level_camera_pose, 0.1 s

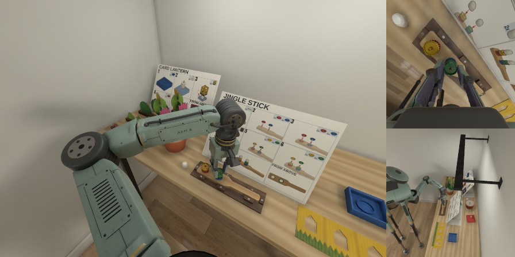R 100 476 353, 0 100 0, 97 0 25, 29. Base. Camera 546, 0 62 78, 100 0 0
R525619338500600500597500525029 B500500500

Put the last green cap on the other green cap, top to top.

R525620338500600500597500525020
